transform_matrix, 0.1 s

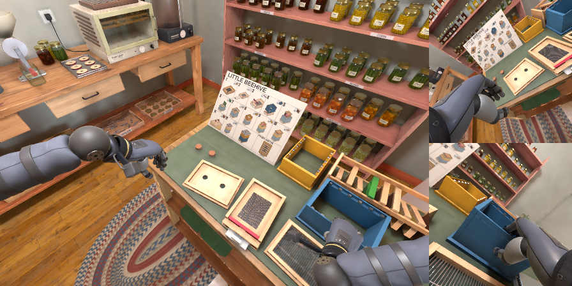R 318 -411 886, 28 -38 -88, 58 -66 47, 7, tips 15 34 124, 21 56 125, 4 56 125, -13 56 122, -28 67 109. L 501 128 1043, 0 0 -100, -71 71 0, 24, tips 15 -27 124, 21 -66 125, 4 -66 125, -12 -67 122, -28 -68 109. Base. Camera 130 -9 1530, 69 -8 -72, -12 -99 0
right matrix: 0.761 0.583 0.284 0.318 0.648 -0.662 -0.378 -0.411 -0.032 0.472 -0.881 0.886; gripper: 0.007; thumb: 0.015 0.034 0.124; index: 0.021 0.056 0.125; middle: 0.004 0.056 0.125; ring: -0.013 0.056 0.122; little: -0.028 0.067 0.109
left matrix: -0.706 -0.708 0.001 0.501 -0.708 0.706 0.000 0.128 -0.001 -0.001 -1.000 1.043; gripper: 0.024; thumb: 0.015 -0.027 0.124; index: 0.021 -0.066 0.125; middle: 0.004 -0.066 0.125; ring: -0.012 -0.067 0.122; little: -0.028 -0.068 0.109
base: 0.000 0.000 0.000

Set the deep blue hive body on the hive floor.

right matrix: 0.762 0.581 0.286 0.318 0.647 -0.661 -0.381 -0.411 -0.032 0.476 -0.879 0.887; gripper: 0.000; thumb: 0.018 0.060 0.113; index: 0.020 0.043 0.120; middle: 0.005 0.048 0.122; ring: -0.012 0.052 0.120; little: -0.027 0.065 0.109
left gripper: 0.023; thumb: 0.015 -0.028 0.124
